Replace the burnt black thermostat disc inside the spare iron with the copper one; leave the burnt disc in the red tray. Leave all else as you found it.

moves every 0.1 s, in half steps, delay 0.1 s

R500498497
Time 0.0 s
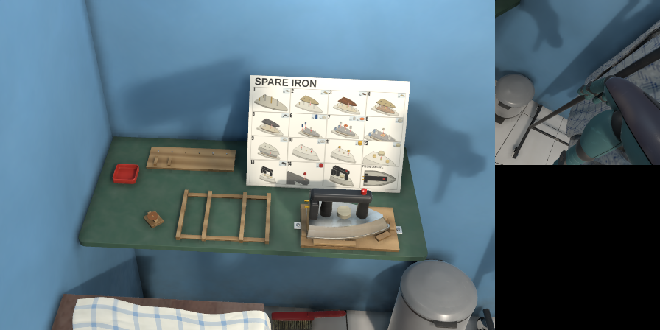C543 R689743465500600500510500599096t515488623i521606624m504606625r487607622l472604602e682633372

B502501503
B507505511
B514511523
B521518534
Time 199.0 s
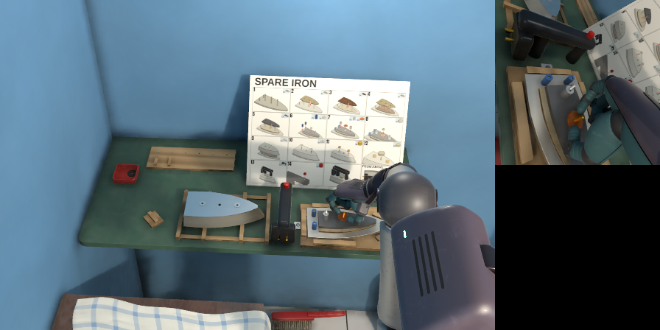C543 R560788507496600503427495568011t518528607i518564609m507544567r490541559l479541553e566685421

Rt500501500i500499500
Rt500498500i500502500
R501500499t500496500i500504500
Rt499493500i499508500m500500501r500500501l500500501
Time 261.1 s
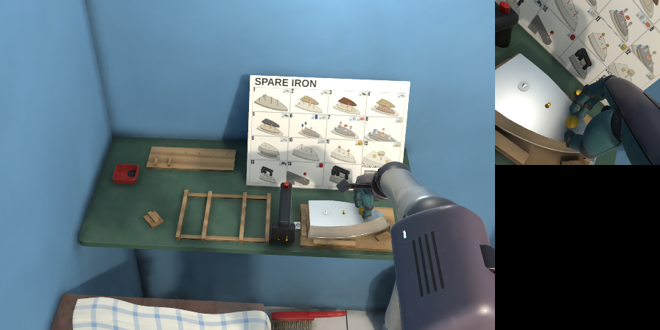C543 R572779506500600499482501598026t514526624i523567625m506567625r490540566l478539560e573682404

R500498500501432501500
R499498501501418501500
R500498500501396501500
R499498501501376501500
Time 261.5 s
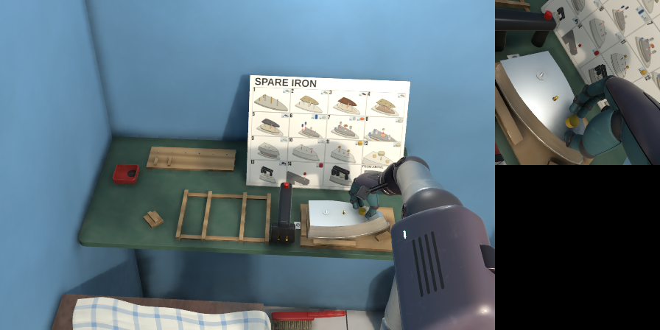C543 R572779506500600499448501586026t514526624i523567625m506567625r490540566l478539560e574682409

R501500501501362501500
R501500501501356501500
R501500499500354503500
R501500499499354501500
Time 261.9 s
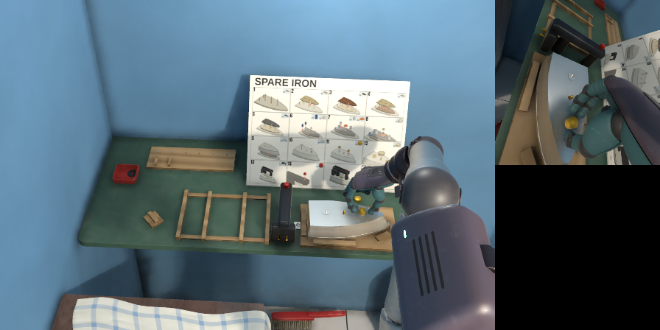C543 R571778506500600500404500527026t514526624i523567625m506567625r490540566l478539560e577686425

R503500497499354501500m500499500
R503500497499352499500t501503500i500497500m500495500
R503500497499354499500
R501500499499382499500t500503501i500496501m500495500
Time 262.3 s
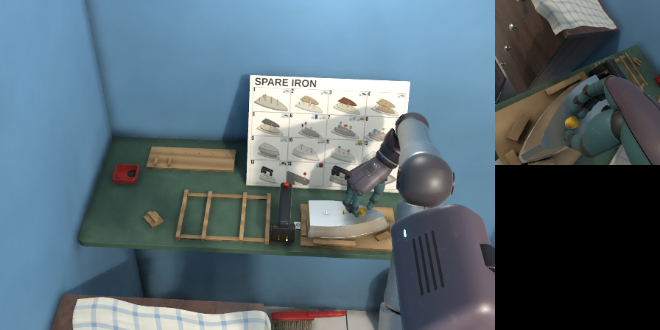C543 R572778506500600501420500439021t515528624i523565625m506564625r490540566l478539560e580695445

Rt500503501i500496501m500495500
Rt500503500i500496500m500495500
Rt500505500i500493500m500495500
R501500499500502500500t500505500i500493500m501500500
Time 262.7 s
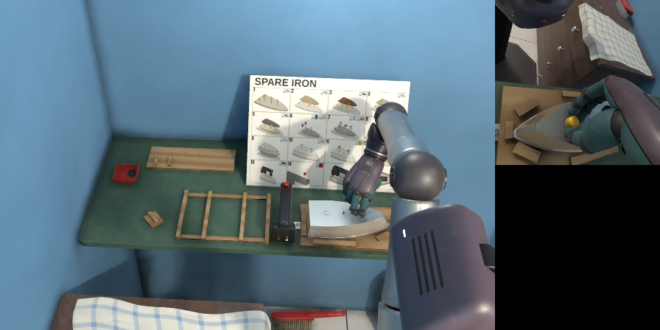C543 R572778506500600500442500418015t515531624i523561626m506560626r490540566l478539560e579698449

R501500499t500502500
R501500499500534500500t500504498i500498498m500496498
R501500499500576500500t501508497i499496497m499493497r500500498l501501498
R501500499500616500500t501510497i499495497m499492497r500500497
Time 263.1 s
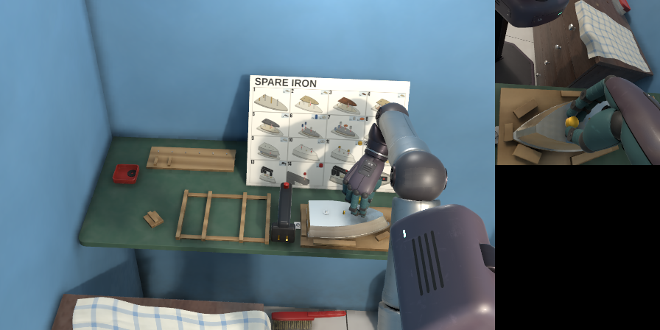C543 R571779506500600500436500424012t515532624i524558626m506559625r490540566l478539560e579697449

R501498499500638500500m500494498l501501497
R501496499500646500500t502510497m500494498r500500497l501500497
R501496499500650500500t502512496i498494498m500494497r500500497
R501496499501650501500t502513496i498493498m500493497l500500498
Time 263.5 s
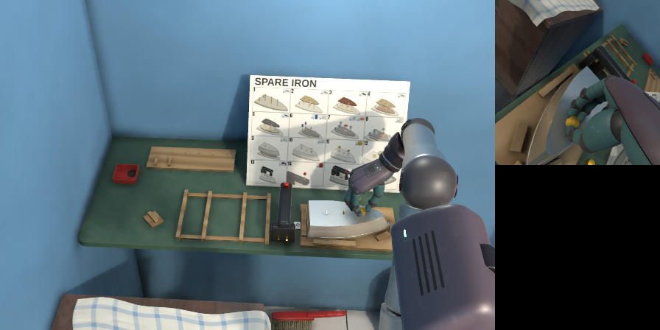C543 R572779506500600499401500487010t515533624i524558625m506558625r490540562l479540556e580691438

R501496499501650501500r500500497l500500498
R501496499501644501500l500500498
R503496497501636501500t502511497r500501497l500501498
R503496497503624500500t502513496l500501498
